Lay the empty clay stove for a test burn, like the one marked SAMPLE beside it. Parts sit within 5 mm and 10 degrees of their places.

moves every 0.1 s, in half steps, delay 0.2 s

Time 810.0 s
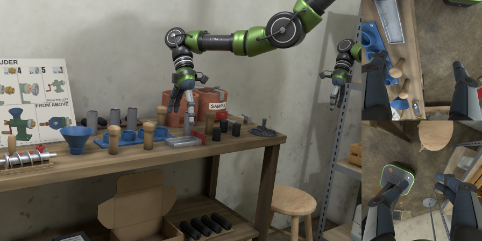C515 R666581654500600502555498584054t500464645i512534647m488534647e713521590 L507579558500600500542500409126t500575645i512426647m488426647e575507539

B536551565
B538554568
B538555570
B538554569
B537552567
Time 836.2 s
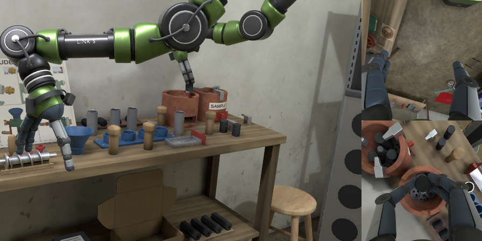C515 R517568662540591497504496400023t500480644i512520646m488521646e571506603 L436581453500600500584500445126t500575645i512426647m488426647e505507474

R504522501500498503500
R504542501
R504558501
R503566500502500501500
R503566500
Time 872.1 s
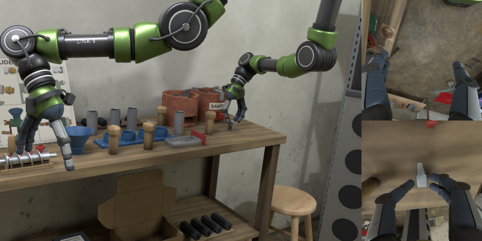C515 R565603647504600503583495556024t500480646i512521647m488521647e618527581 L436581453500600500584500445126t500575645i512426647m488426647e505507474

Rt500511495i500492497m500492497
Rt500514494i500490496m500489496
Rt500512495i500490497
hold
Rt500511496
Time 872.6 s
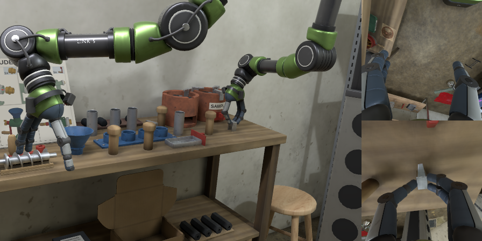C515 R565604647504600503583495556017t500484644i512518646m488518646e618527582 L436581453500600500584500445126t500575645i512426647m488426647e505507474

R503498500
R503488500
R502474501
R497450503504490501500
R489432506510478501500
R477420514520454499500
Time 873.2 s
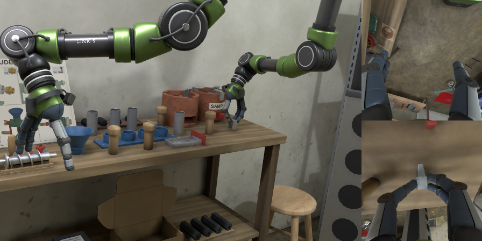C515 R565600647504600503582495557017t500484644i512518646m488518646e619527581 L435581453500600500584500445126t500575645i512426647m488426647e505507474

R464418519528436498500
R455422527534424498500
R449426528535418499500
R448430529537416497500
R444432528537416497500
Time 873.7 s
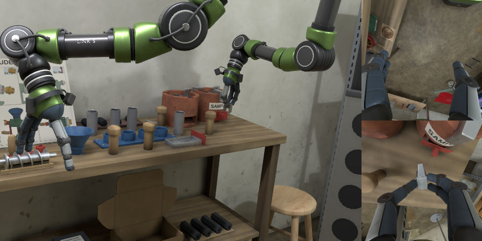C515 R558584652500597523553481583017t500484644i512518646m488518646e617527582 L436581453500600500584500445126t500575645i512426647m488426647e505507474

R441438528537418497500
R437444527535416496500
R432450523532416494500
R429458520529414491500
R426468518528414490500
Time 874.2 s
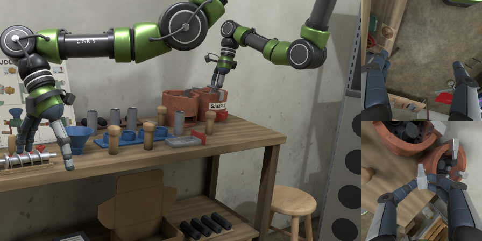C515 R544570658480588543493455589017t500484644i512518646m488518646e612526586 L436581453500600500584500445126t500575645i512426647m488426647e505507474

R426474515525412487500
R428480509522412484500
R431484506520412480500
R436490503517414478500
R441492501514414475500
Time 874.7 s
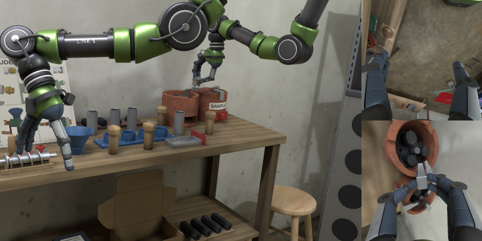C515 R526564662459583539437444554017t500484644i512518646m488518646e603523592 L435581453500600500584500445126t500575645i512426647m488426647e505507474

R446494501512412474500
R450494499511412472500
R453498499508412473500
R456500499508414473500
R459504499508414473500
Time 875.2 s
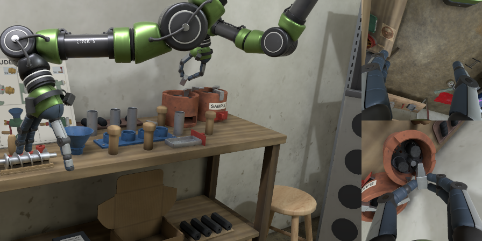C515 R513563662457588518410457494017t500484644i512518646m488518646e591518598 L435581453500600500584500445126t500575645i512426647m488426647e505507474

R460506497508414473500
R463508497508412473500
R463508497508412473500
R464508498508412475500t500510497i500489496
R464508495507412477500
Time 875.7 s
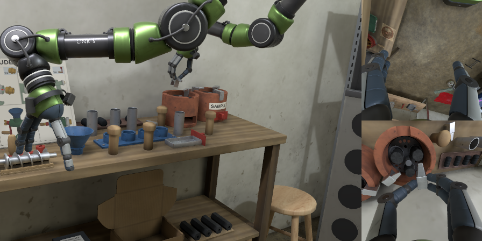C515 R503565661472596498427478435017t500484644i512518646m488518646e579512603 L435581453500600500584500445126t500575645i512426647m488426647e505507474

R466508497507414477500
R467506495508418478500
R471504496506426481500
R477504496505440486500
R486502498504456490500
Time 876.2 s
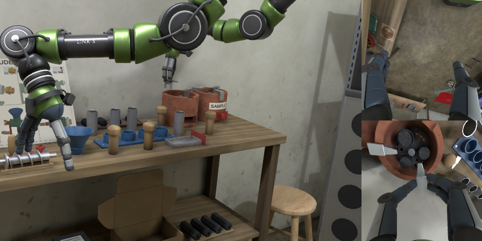C515 R495567660495600492481492402017t500483645i512517646m488517646e571506604 L435581453500600500584500445126t500575645i512426647m488426647e505507474

R493500499502472494500
R498500499503486497500
hold
hold
R504498501
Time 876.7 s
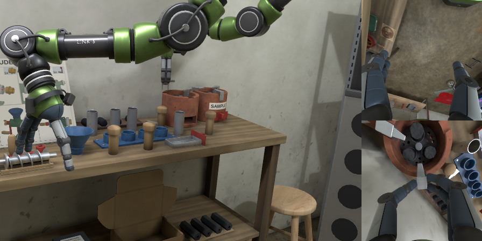C515 R492568660504600495508495400017t500483645i512517646m488517646e567503604 L435581453500600500584500445126t500575645i512426647m488426647e505508474

hold
hold
hold
R506496500
hold
R506496500
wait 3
R503502500502500501500
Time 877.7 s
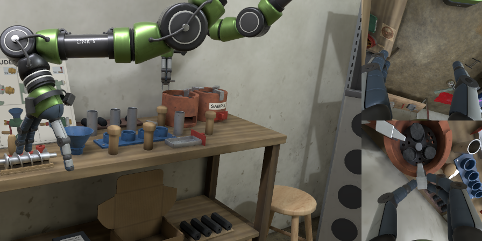C515 R492568660504600495508495400017t500483645i512517646m488517646e568504604 L435581453500600500584500445126t500575645i512426647m488426647e505508474

R503506497504500501500
R503520497506500500500
R503530497506500500500
R501538498
R503536500
R503530500
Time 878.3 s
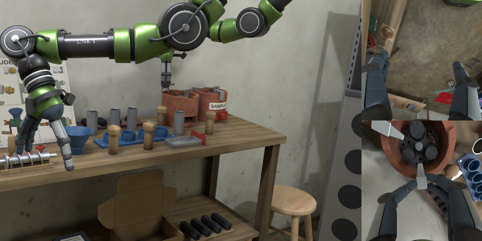C515 R492572660504600498507498400017t500483645i512517646m488517646e568504603 L435581453500600500584500445126t500575645i512426647m488426647e505507474

R504520498
R504510498
hold
hold
hold
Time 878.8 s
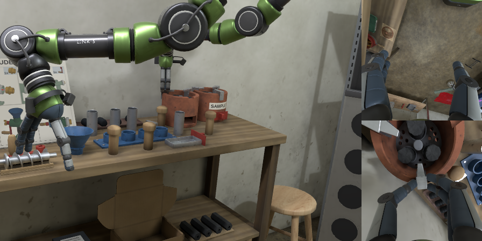C515 R492578659504600498507498400017t500483645i512517646m488517646e567503603 L435581453500600500584500445126t500575645i512426647m488426647e505508474

Rt500506498i500495498m500495498
Rt500501500i500499500m500499500
Rt500498500i500502500m500502500
Rt500497500i500503500m500503500
Rt500496500i500503500m500504500
Rt500496500i500504500
Rt500496500
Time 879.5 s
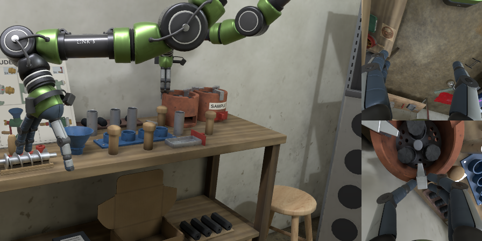C515 R492578659504600498507498400022t500481645i512520646m488520646e567503603 L435581453500600500584500445126t500575645i512426647m488426647e505507474

hold
Rm500501500
Rt500499500
Rt500499500m500501500
hold
R504494501
R504486501
R498474496502496501500t500491500i500509500m500509500
R489460488502488504500t500483500i500517500m500517500
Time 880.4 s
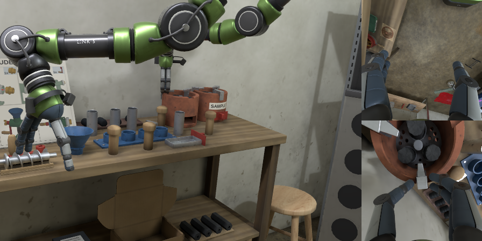C515 R492578659504600498508498400031t500475645i512523646m488523646e567503603 L435581453500600500584500445126t500575645i512426647m488426647e505507474

R474464466505472507500
R457488436505454510500
R457520404501442508500
R468544379493440502500
R484560372490442496500
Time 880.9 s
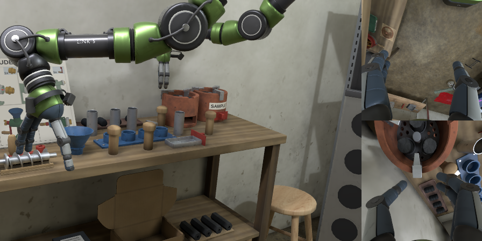C515 R487572654501600501522501403062t500460645i512538646m488539646e569506599 L435581453500600500584500445126t500575645i512426647m488426647e505507474

R494572378491444495500
R500580402495448496500
R502582433500454500500
R502572462500464503500
R501554480502474504500
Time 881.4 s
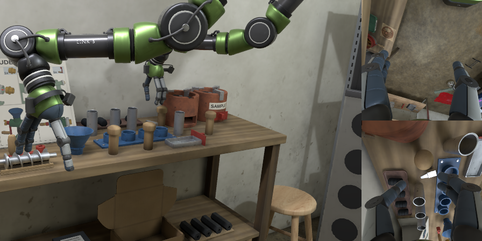C515 R482586628503600497562496422064t500459645i512540646m488540646e573512590 L435581453500600500584500445126t500575645i512426647m488426647e505507474

R502530491
R503512497
hold
hold
hold
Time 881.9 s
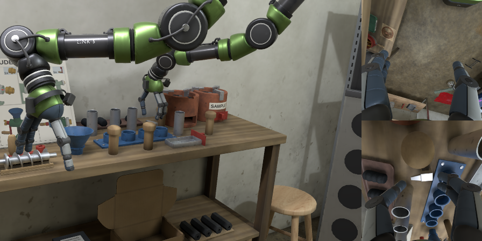C515 R482597623502600498576498435064t500459645i512540646m488540646e573512589 L435581453500600500584500445126t500575645i512426647m488426647e505508474

R503506500500498500500
R503514500
R503526500
R503532500t500504500i500496500m500496500
R504530501t500508500i500493500m500493500
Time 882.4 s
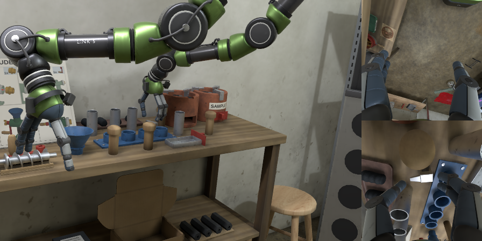C515 R482599622502600498576497435064t500459645i512540646m488540646e572511589 L435581453500600500584500445126t500575645i512426647m488426647e505507474

R504520501t500504500i500497500m500497500
R502508501t500502500i500498500m500498500
R503502500t500505500i500495500m500495500
Rt500505500m500495500
Rt500500501i500500501
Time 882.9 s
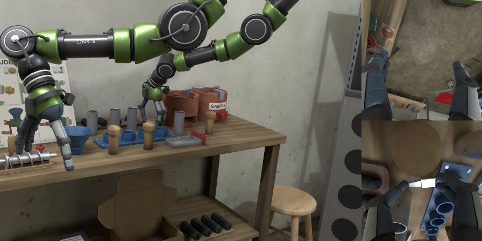C515 R482604623502600498576497435055t500464645i512536646m488536646e569509590 L435581453500600500584500445126t500575645i512426647m488426647e505507474

Rt500504500i500497500
Rt500511498i500493499m500493499
Rt500516496i500489498m500490498
Ri500489498
R504494501t500515497i500487498m500488498
R504486501t500514497m500487498
R504472501
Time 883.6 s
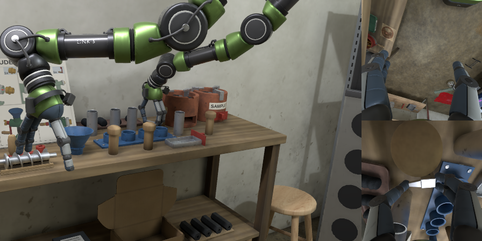C515 R482604622502600498576497435050t500467645i512534647m488534647e569509590 L435581453500600500584500445126t500575645i512426647m488426647e505507474

R503456500
R504438498499504504500
R507420495496508505500
R512406495495508506500
R521396500492506506500
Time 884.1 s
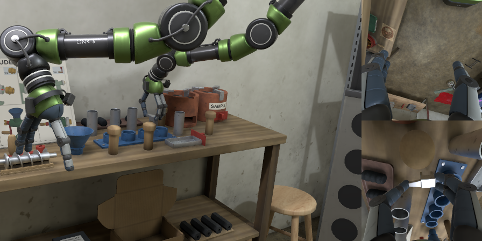C515 R482596622501600498576498435050t500467645i512534647m488534647e573512589 L435581453500600500584500445126t500575645i512426647m488426647e505508474

R541394517495508503500
R561396540499510502500
R581410565501514498500
R597428584501516496500
R606452592502516494500
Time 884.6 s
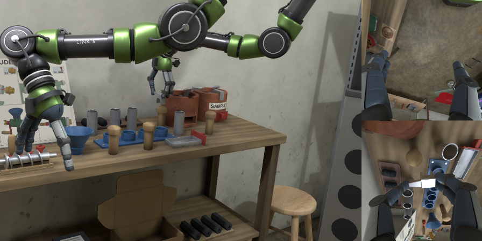C515 R490574626497600495571499430050t500467645i512534647m488534647e585518587 L435581453500600500584500445126t500575645i512426647m488426647e505507474

R606474592502516494500
R596496578500514494500
R581510565498512496500
R557516544500508497500
R539512529501506498500
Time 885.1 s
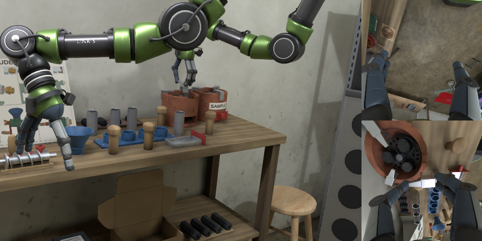C515 R511566644500600496562497422050t500467645i512534647m488534647e596522589 L436581453500600500584500445126t500575645i512426647m488426647e505507474

R519506514
hold
hold
hold
R503498500
hold
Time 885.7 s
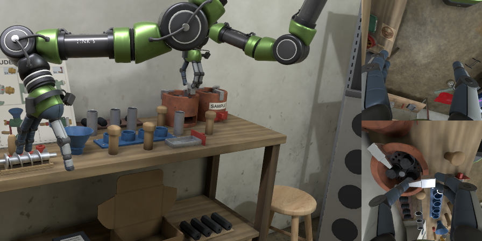C515 R518569649501600496559497420050t500467645i512534647m488534647e599523589 L435581453500600500584500445126t500575645i512426647m488426647e505507474

R503502500
R503506500500504500500
R503518500
R501528498501504498500
R503536500
R503538500
R503532500
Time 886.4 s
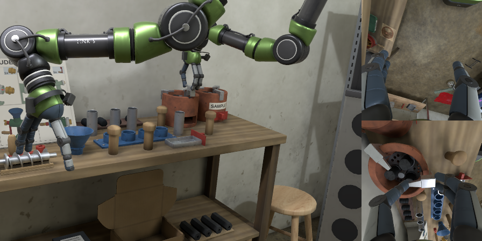C515 R517572649501600496558497418050t500467645i512534647m488534647e599523589 L435581453500600500584500445126t500575645i512426647m488426647e505507474

R503524500
R503516500499500502500
hold
hold
hold
